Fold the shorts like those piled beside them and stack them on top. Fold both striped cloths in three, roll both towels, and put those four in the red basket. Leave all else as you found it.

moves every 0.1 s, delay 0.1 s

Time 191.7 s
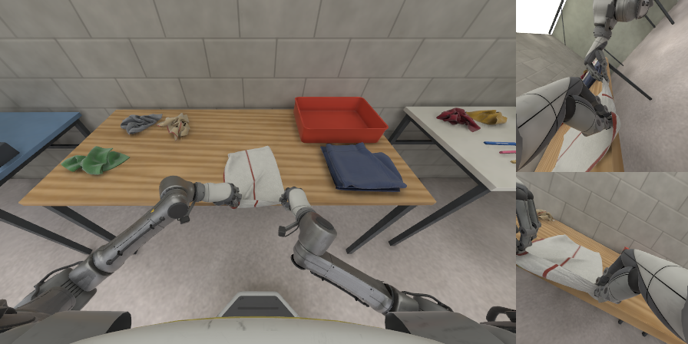C549 R524649340481589541499458591000t518547634i526555636m509554636r489551632e604639247 L476649339530591530406533492000t517461635i525446636m509445637r488449631e382628259 E500549

R500499498t504535482 L500500499500500500500t505461481
R500501496500500500500t504535482 L500503499t505461481
R501504493t504535482 L500506499t505461481
R501505492t504535482 L499508499t505461481
R501504492t504535482 L499508499t505461481
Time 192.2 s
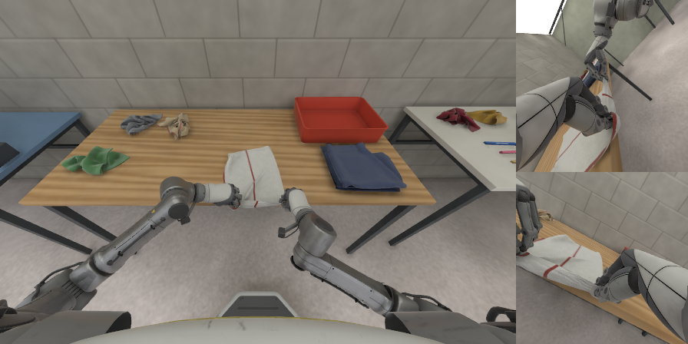C549 R524650339481589541499458591000t518547634i526555636m509554636r489551632e604639246 L476650339530590530406534492000t517461635i525446636m509445637r488449631e383628259 E500549

Rt504535482 Lt505461481
R501501497t504535482 Lt505461481
Rt504535482 Lt505461481
Rt504535482 Lt505461481
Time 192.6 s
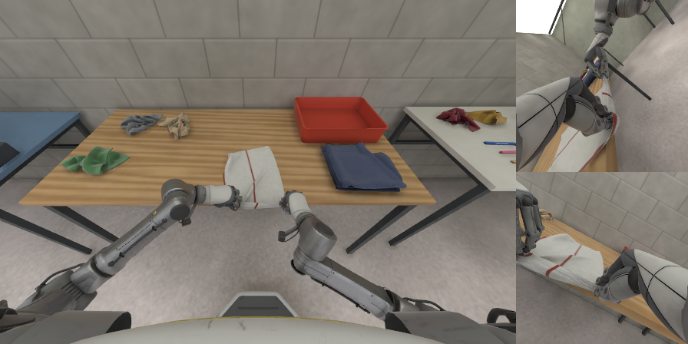C549 R524651337481589541499458591000t518547634i526555636m509554636r489551632e604639244 L476652339530591530406534492000t517461635i525446636m509445637r488449631e383629258 E500549

Rt504535482 L499500500t505462482i494521490m496513493r500499500
Rt504535482 Lt502476490i497509496m497503496r500491501
Rt504535482 Lt499501497i500487501m499488500r500480502
Rt504535482 Lt497517499i500477500m501476500r500477501
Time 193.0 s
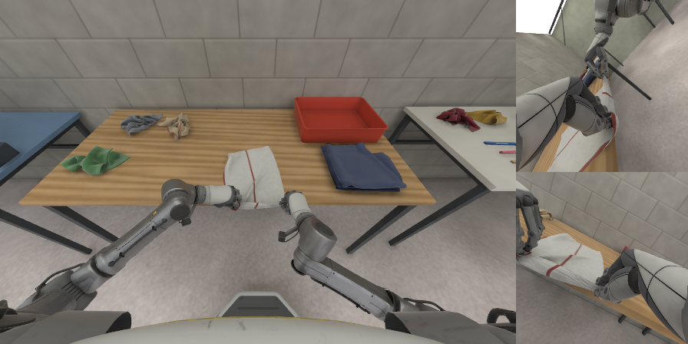C549 R524651337481589541499458591000t518547634i526555636m509554636r489551632e604639244 L476652339530591530406534492000t517460635i525445636m505446636r488447631e383629258 E500549

Rt504535482 Lt496523500i500478499m500479499r500478500
Rt504535482 Lt497518501i499483499m500486499r500488499
Rt504535482 Lt499507500i499493499m500494499
Rt504535482 Lt500501500i500498500
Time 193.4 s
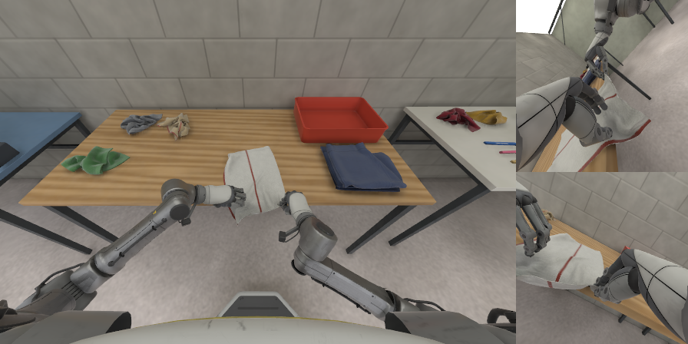C549 R525651337481589541499458591000t518547634i526555636m509554636r489551632e604639244 L476653339530591530406533492040t514478634i525421636m506422635r488420632e383629259 E500549

Rt504535482 Lm500499500
Rt504535482
R500499499t504535482 Li500501500
Rt504535482
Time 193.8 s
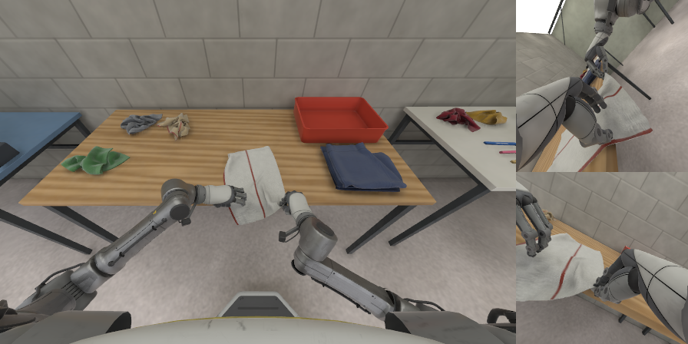C549 R525651337481589541499458591000t518547634i526555636m509554636r489551632e604639243 L476653339530591530406533492044t514479634i525419636m507419635r488419632e383629259 E500549

Rt504535482
Rt504535482 L501497499
Rt504535482 L501494499
Rt504535482 L500493499
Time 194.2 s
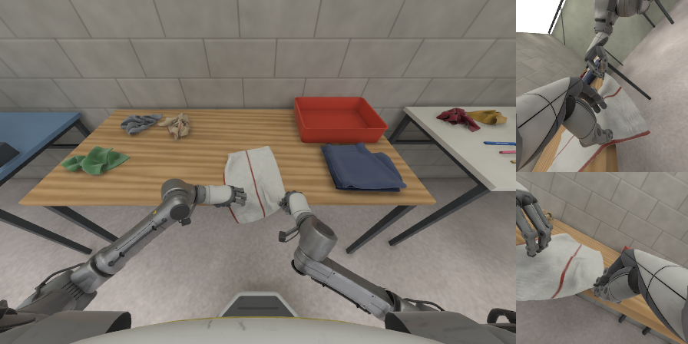C549 R525651337481589541499458591000t518547634i526555636m509554636r489551632e604639243 L476652339530591530406533492044t514479634i525420636m507419635r488419632e383629259 E500549

Rt504535482 L500493499
Rt504535482 L500493499
Rt504535482 L499492499500499500500
Rt504535482 L496491498499493498500
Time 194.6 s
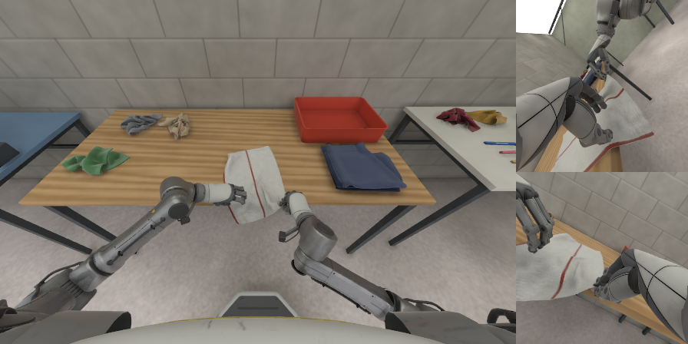C549 R525651337481589541499458591000t518547634i526555636m509554636r489551632e604639243 L476650339530591530406533492043t514479634i525420636m507419635r488419632e382628260 E500549

Rt504535482 L493490497497487496500
Rt504535482 L491488496497484496500
Rt504535482 L491489496497483496500
Rt504535482 L492489496497483496500
